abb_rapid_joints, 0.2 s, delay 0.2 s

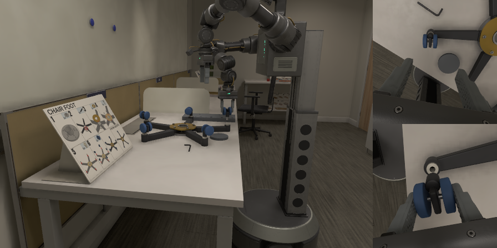R joints 87 -6 -115 120 -69 -15 -68, 316 -19 127, 0 0 -100, 98 20 0, 51. L joints 122 40 -119 123 -71 16 8, 451 281 330, 0 0 -100, 32 -95 0, 65. Torso joints 793. Base. Camera 419 1599 429, 9 -97 -24, -100 -9 0
T_ROB_R: MoveAbsJ [87.3,-5.6,-115.1,119.8,-69.3,-14.6,-68.4], vmax, fine, tool0;
T_ROB_R: g_MoveTo 51.4;
T_ROB_L: MoveAbsJ [121.7,40.0,-118.6,123.0,-71.3,15.9,8.1], vmax, fine, tool0;
T_ROB_L: g_MoveTo 65.4;
Set_torso [792.9];
Set_base [0.0,0.0,0.0];

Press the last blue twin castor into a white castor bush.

T_ROB_R: MoveAbsJ [84.3,-6.4,-117.0,116.5,-68.5,-16.8,-70.6], vmax, fine, tool0;
T_ROB_R: g_MoveTo 41.5;
T_ROB_L: MoveAbsJ [121.7,40.0,-118.5,123.1,-71.3,15.9,8.1], vmax, fine, tool0;
